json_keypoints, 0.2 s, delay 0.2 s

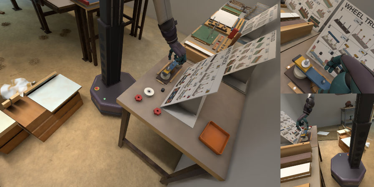R 463 106 917, -3 12 -99, 90 44 2, 51, tips 15 14 124, 23 80 125, 6 80 125, -10 40 66, -21 39 60. Base. Camera 794 -557 1412, -39 49 -78, 62 76 17
{"arm": {"points": [466.8, 91.6, 1036.1, 431.3, 90.2, 916.2, 494.6, 121.4, 917.9], "thumb": [14.9, 13.9, 124.4], "index": [23.3, 79.5, 125.2], "middle": [6.2, 79.5, 125.3], "ring": [-10.1, 40.1, 66.2], "little": [-21.1, 38.9, 59.7]}, "base": [0.0, 0.0, 0.000]}

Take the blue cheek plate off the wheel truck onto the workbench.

{"arm": {"points": [467.3, 90.8, 1035.5, 428.7, 87.9, 915.5, 498.2, 122.2, 917.4], "thumb": [14.9, 8.9, 125.4], "index": [23.4, 86.5, 127.1], "middle": [6.2, 83.5, 126.3], "ring": [-10.1, 40.1, 69.2], "little": [-21.5, 39.1, 59.0]}, "base": [0.0, 0.1, 0.000]}
